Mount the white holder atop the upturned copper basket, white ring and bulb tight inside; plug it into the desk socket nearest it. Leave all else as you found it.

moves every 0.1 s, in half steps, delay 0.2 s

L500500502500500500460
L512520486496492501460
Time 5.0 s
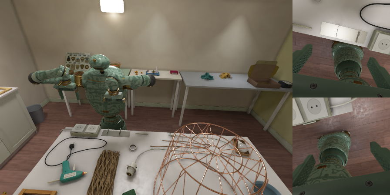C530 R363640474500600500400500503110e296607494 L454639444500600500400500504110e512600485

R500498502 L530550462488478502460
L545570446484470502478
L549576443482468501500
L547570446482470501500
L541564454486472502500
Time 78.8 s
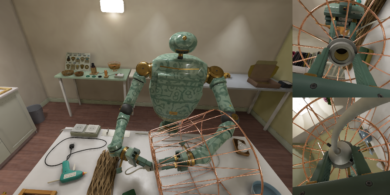C530 R516658354589501455512596526038e472642449 L524654354402514484517597480047e629626411

L500502502394516480500
L500502502394514478500
L502502500394514478500
L502504500392514478500
L500504498392514480500
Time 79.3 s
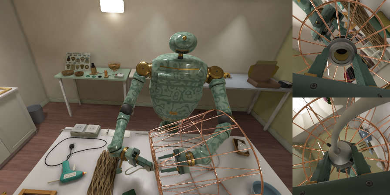C530 R516658354590501456511596525038e472642449 L524653354402514485519540410047e627630414

L500504498392514480500
L500504498392512480500
L502502498392512482500
L502502498397512482500
L502502498437506488500
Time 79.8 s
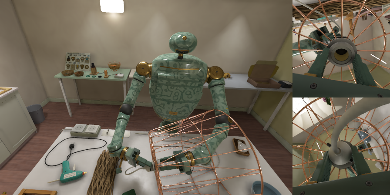C530 R516658354589503455510596525038e472642449 L524654354402515486503441419047e625633417

L500500498478502497500
hold
hold
L502500500545490509521e509492495
L502500500591482516500
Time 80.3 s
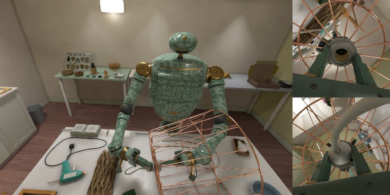C530 R516658354589503454510596525038e472642449 L524654354402515485495415447047e624634417

L500498500608482518500
L500498500610482519500
L502498500606482518500
L502498502606482518500
L500498502606482520500
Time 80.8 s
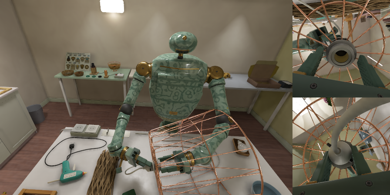C530 R516658354589502454511596525038e472642449 L524654354402515484513485402068e627630415

L500498502606482520500
L500500500606484518500
L500498500606484518500
L500498502608482518500
L500498502606482518500
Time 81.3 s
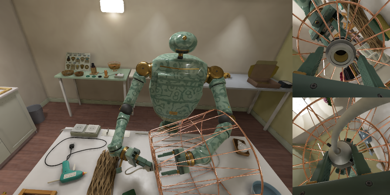C530 R516658354589502454511596525038e472642449 L524654354402515484521577439068e628627412

L500498502608484518500
L502500502606484518500
L502498500605484518500
L500498500606484518500
L500500502606482518500
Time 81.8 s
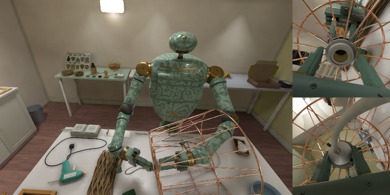C530 R516658354589502454511596525038e472642449 L524654354402515484506588547068e629623409

L500500502608482518500
L500498502608484518500e498472484
L500498500605484518500
L500500500606484518500
L500498502608484518500
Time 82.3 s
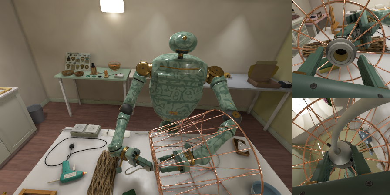C530 R516658354589502454511596525038e472642449 L524654354402515484485506599068e629617406

L500498502606484518500
L500498502606484518500
L502500502608482518500
L500500502593486516500
L500498500516498502500
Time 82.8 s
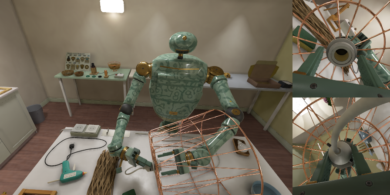C530 R516658354589502454511596525038e472642449 L524654354402515484478423560068e628611403

L500498500435510488476
L500500502397516482500
L500500502392518482500
L500498502392518482500
L500498500394516482500
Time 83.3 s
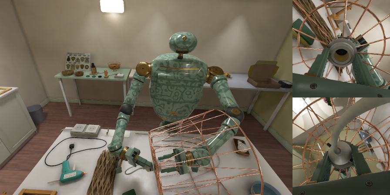C530 R516658354589502454511596525038e472642449 L524654354402515484478443579047e628614404

L500500500394516482500
L500500500392516482500
L500498500394516482500
L500500502394514482500
L500500502392516482500
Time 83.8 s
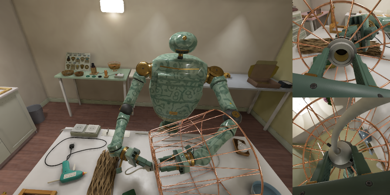C530 R516658354589502455511596525038e472642449 L524654354402515485492541591047e629619407

L500498502392516482500
L500500502394516482500
L500500502394516482500
L500500502394516482500
L500500502392518480500
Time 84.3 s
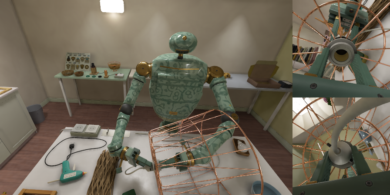C530 R516658354589502455511596525038e472642449 L524654354402515484513598512047e628625411

L500500502392518480500
L500502502394516480500e497508506
L500502502394516480500
L500500500392516480500
L500502500392516478500
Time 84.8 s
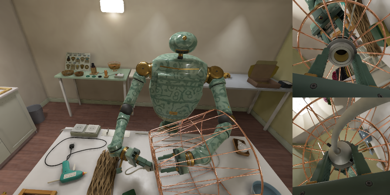C530 R516658354589501455511596525038e472642449 L523654354402514484521558421047e627629414

L500502500394516478500
L500502498394516480500
L500502498394514482500
L502500498392514482500
L502500498407512484500
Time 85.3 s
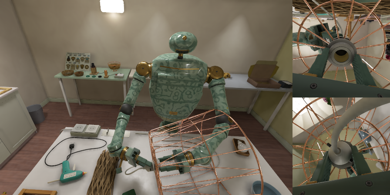C530 R516658354589502455510596525038e472642449 L523654354402515485508459409047e625632416

L500500500484500496500
L500500500563488510522
L502500500601484517500
L502500500606482518500
L500498500608482518500
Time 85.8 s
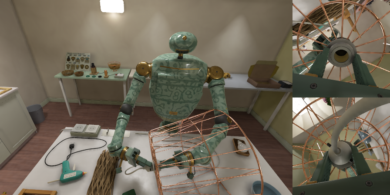C530 R516658354589502455510596525038e472642449 L523654354402516485504445416064e625632416

L500498500606482518500
L500498502608482518500
L500498502608482518500e510484487
L500498502608482518500
L500500502606482518500
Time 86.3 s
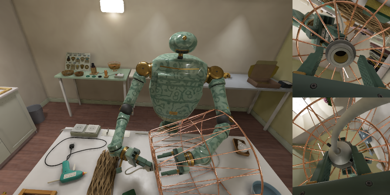C530 R516658354589502454511596525038e472642449 L523654354402515484521554419069e627629413

L500498500606482518500
L502498500606484518500
L502498502606484518500
L500500502608482518500
L500498502608482518500
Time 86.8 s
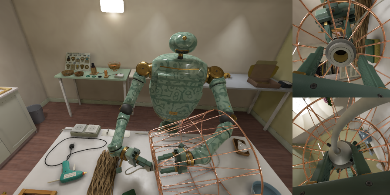C530 R516658354589502454511596525038e472642449 L524654354402515484516599497069e628625410

L500498502606484518500
L500498500606484518500
L500498500608482518500e500474486
L500500502606482518500
L500500502606484518500
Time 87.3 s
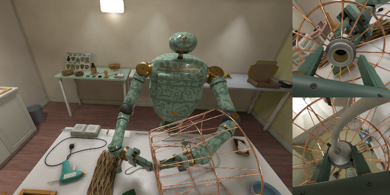C530 R516658354589502454511596525038e472642449 L523654354402515484495554584069e629619407

L500498502606484518500
L500498500606484518500
L502498500606484518500
L500498502606484518500
L500500502606482518500
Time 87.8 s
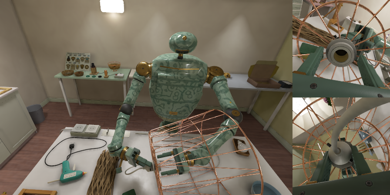C530 R516658354589502454511596525038e472642449 L523654354402515484479456587069e628614404

L500500502599484517500
L500498502563490512500
hold
L500500502502500500500
hold
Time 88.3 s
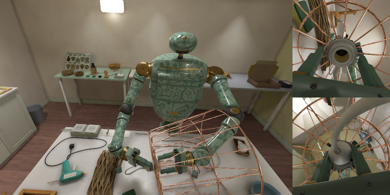C530 R516658354589502454511596525038e472642449 L523654354402515484481405526069e626610403

L502500500492502499476
L502498500455508491500
L500498502413514485500
L500500502395516482500
L500500500392516482500
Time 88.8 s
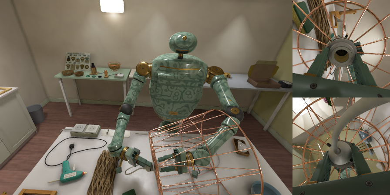C530 R516658354589502454511596525038e472642449 L523654354402515484479420557046e627612403

L500500500392516480500
L500500500390516479500
L500500500392516480500
L500500500394514482500
L500500500394514482500
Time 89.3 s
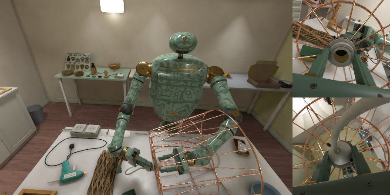C530 R516658354589502455511596525038e472642449 L523654354402515485485501599046e628618406

L500500500392514482500
L500500500392516482500
R500498500500504498500 L500500500394516482500
L500500502394514482500
L500500502394516482500
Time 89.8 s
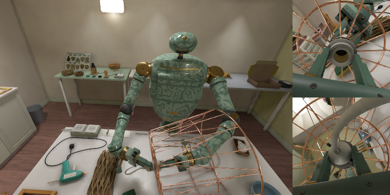C530 R516658354589502454511596525038e472642450 L523654354402515485506587550046e628623409

L500500502394516482500
R500498500500500500500 L500500502394516482500e497512508
L500500502394516482500
L500500502394518480500
L500502502394516480500
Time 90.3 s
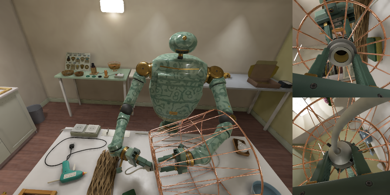C530 R516658354589501454512596526038e472642450 L523654354402514484521585451046e627628412

L500502500394516480500
L500502500394516480500
L498502500394516480500
L498502500392514480500
L500502498394514480500
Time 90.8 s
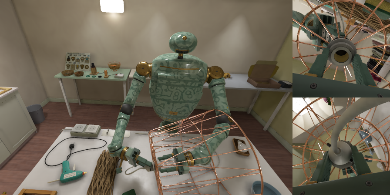C530 R516658354589502455511596526038e472642449 L523654354402514485515499401046e625631415

L500500498394514480500
L500502500408512482500
L500500500484500496500
L500500500563488510522
L500500498601482517500
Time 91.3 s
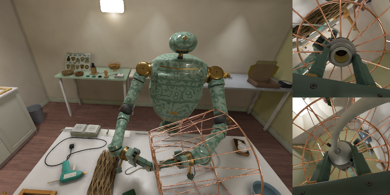C530 R516658354589502454511596525038e472642450 L523654354402515485498422438046e624633417

L500500500610482519500
L500500500610480519500
L500500500608480518500e510486489
L500500500608480518500
L500498500608480518500
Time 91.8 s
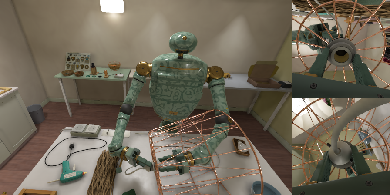C530 R516658354589502454511596525038e472642450 L523654354402516485517514403068e626630414

L500498502606482520500
R500500502500498500500 L500498502606482520500
L500498500606484518500
L500498500606484518500
L500498500606482518500
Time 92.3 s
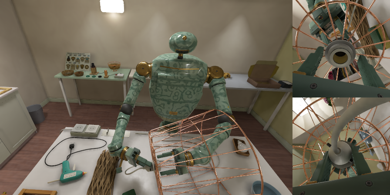C530 R516658354589502454511596526038e472642449 L523654354402515484520588457068e627627412

L500500502608482518500
L502500502608484518500
L502500502608484518500
L500498502606484518500
L500498502606484518500
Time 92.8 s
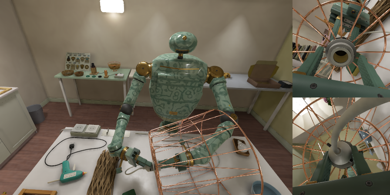C530 R516658354589502454511596526038e472642449 L523654354402515484504583556068e628622409

L500498500606484518500e500474486
L500498502608482518500
L500498502606482518500
L500500502606484518500
L500498502608484518500
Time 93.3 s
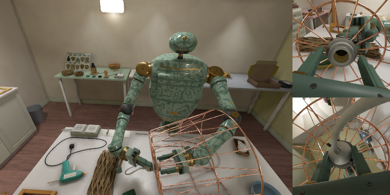C530 R516658354589502454511596526038e472642449 L523654354402515484483495598068e628617406

L500498502606484518500
L500498502606484518500
L500498500591486516500
L500500500516498502500
L500500502437510490476
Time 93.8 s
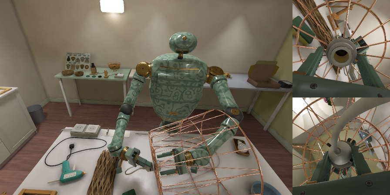C530 R516658354589502454511596526038e472642449 L523654354402515484479413544068e626611403

L502500502397516482500
L502498500390516481500
L500498500390516481500
L500500500394516482500
R500500500500502502500 L500500500394516482496
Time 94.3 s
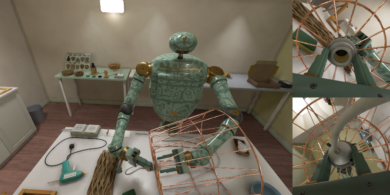C530 R516658354589501455512596526038e472642449 L523654354402515484480461590048e627616405

L500498500394516480500
L500498500392514482500
L498498502392516482500
L498498502392516482500
L500498502393516484500
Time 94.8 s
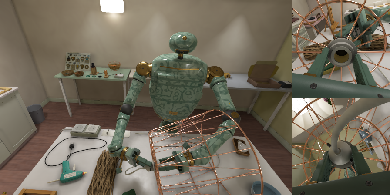C530 R516658354589502455511596525038e472642449 L523654354402515485497559581048e628621408

R500498500500502502500 L500500502393516484500
L500500502392516482500
L500500502394516480500
L500500502392518480500
L500502502394516480500
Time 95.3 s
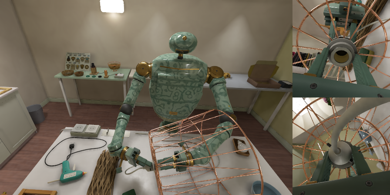C530 R516658354589501455512596526038e472642450 L522654354402514484517596480048e627627412

L500502500394516478500e499506504
L500502500394514478500
L500504498390514477500
L500504498390514477500
L500502498392512480500
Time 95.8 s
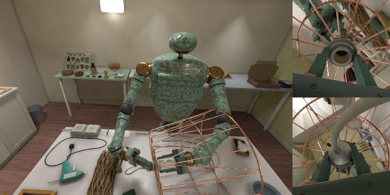C530 R516658354590502456511596525038e472642449 L522654354402514486519540410048e625630414

L500502498392512482500
L500502498394512482500
L500502498392512482500
L500502498399512483500
L502502498437508488500
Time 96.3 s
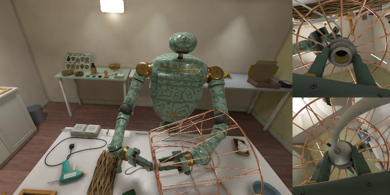C530 R516658354589503455509596525038e471642449 L522654354402515486503442419048e623633416

L502500498476502496500
hold
hold
L500500498547490507520
L500500498593482516500
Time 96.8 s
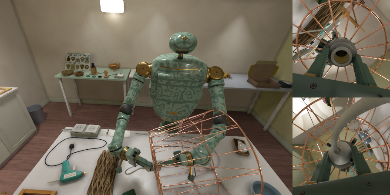C530 R516658354589503454510596525038e471642450 L522654354402515485495415448048e623634417

L500498500608480520500
L502498500608482518500
L502498500606484518500e510482487
L500498502606482518500
L500498502608482518500
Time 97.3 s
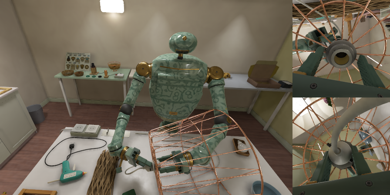C530 R516658354589502454511596525038e472642450 L522654354402515484513484402068e625631415

L500498502606482518500
L500498500606482518500
L500500502608482520500
L500500502608484520500
L502500502606484518500
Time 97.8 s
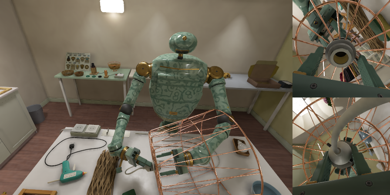C530 R516658354589502454511596525038e472642450 L522654354403515484522577440068e626628412

L502498500608482518500
L500498500606484518500
L500498500606484518500
L500498502606484518500
L500498502608482518500
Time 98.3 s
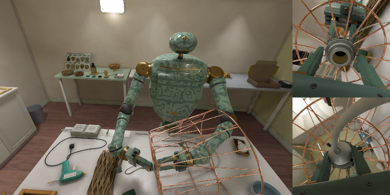C530 R516658354589502454511596525038e472642450 L522654354402515484508593537068e627624409

L500500502606484518500
L500498502606484518500e498474486
L500498502606484518500
R500498500500498498500 L500498502605484518500
L500500502606484518500
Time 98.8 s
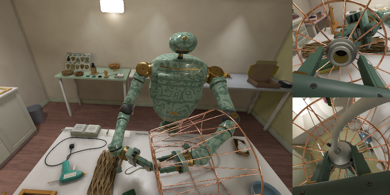C530 R516658354589502454511596525038e472642450 L522654354402515484486516598068e627618406

R500498500500500500500 L500500502608484518500
L500498500606484518500
R500500502 L500498500605484518500
L502500502593486516500
L502498502518496503500
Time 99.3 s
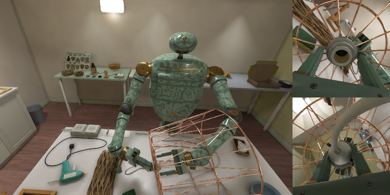C530 R516658354589502455511596526038e472642449 L522654354402515484478424561068e626612404

L500498500435510488476
L500500500399516483500
L500500502392518482500
L500500502392516482500
L500500502392516482500
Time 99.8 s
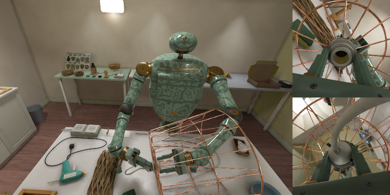C530 R516658354589502455511596526038e472642449 L522654354402515484479442579048e626615405

L500500500394516480500
L500500500394516480500
L500500500394514482500
L500500502394514482500
L500498500394516482500
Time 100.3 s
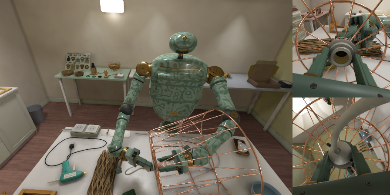C530 R516658354589502455511596526038e472642449 L522654354402515485492542591048e627621408

L500500500392516482500
L500500500392516482500
L500500502394516482500
L500500502394516482500
L500500502394516480500
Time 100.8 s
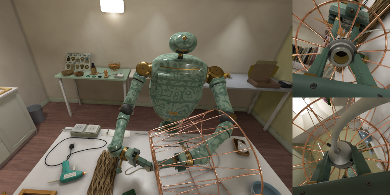C530 R516658354589502455511596526038e472642449 L522654354402515484513599511048e626626411

L500500500392516480500
R500498500 L500502500394516480500
L500502500392516478500e497504504
L500502498392514478500
L500502498392514480500
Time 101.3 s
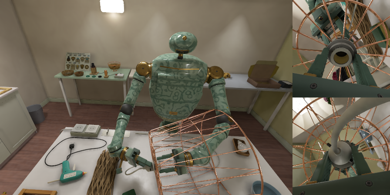C530 R516658354590501456512596526038e472642449 L522654354402514485520558421048e625630414

L500502498392512480500
L498502498392512480500
L501502496392512482500
L500500498392514482500
L500500498407512486500
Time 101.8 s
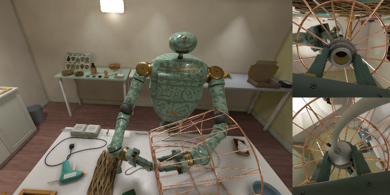C530 R516658354590502456510596525038e472641449 L522654354402515486507459409048e623632416

L500500498482500499500
L500500500565486512520
L500498500601480517500
L500498498608480520500
L500498500606482520500
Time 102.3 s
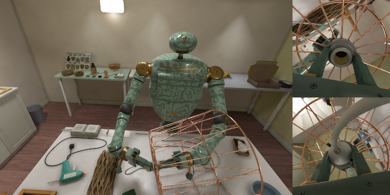C530 R516658354589502455510596525038e472642449 L522654354402516485504446416065e623632416

L500498502606482518500
L500498502606482518500e512484488
L500500502606482518500
L500498500608482518500
L502498502606482518500
